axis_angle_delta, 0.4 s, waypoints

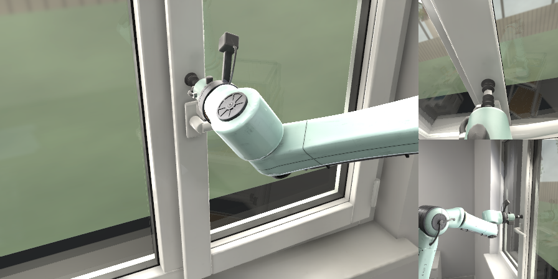R 918 -205 1493, 73 -68 0, -68 -73 0, 40. Camera 598 488 1784, 34 -81 -47, -93 -37 -3

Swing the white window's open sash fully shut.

position: 1.1 -1.1 0.0; rotation: -0.15 -0.24 -0.96 1.7
